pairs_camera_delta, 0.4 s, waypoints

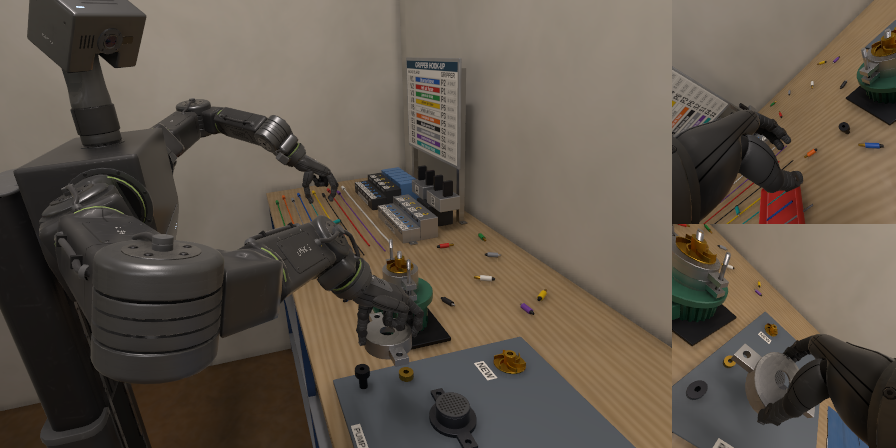R 82 174 712, 9 92 38, 97 -17 17, 69, tips 13 -1 105, 20 80 105, 6 80 105, -8 35 47, -19 36 43. L -39 -67 1156, 9 92 37, -97 17 -17, 38, tips 12 -14 104, 20 -65 106, 6 -65 106, -9 -34 55, -18 -33 50. Base. Camera 604, -9 -92 -37

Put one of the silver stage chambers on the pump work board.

R: position x=-1 y=+110 z=-5 rotation rx=-0.4 ry=+0.1 rz=+0.2 grip=-15 thumb thumb_x=+2 thumb_y=+28 thumb_z=-1 index index_x=-1 index_y=-17 index_z=+1 middle middle_x=+0 middle_y=-12 middle_z=-1 ring ring_x=+0 ring_y=+0 ring_z=+0 little little_x=+0 little_y=+0 little_z=+0 | L: position x=+0 y=+0 z=+0 grip=+1 thumb thumb_x=+0 thumb_y=+0 thumb_z=+0 index index_x=+0 index_y=-1 index_z=+0 ring ring_x=+0 ring_y=+0 ring_z=-1 little little_x=-1 little_y=+0 little_z=-1 | base forward=+0 left=+0 turn_left=+0.0
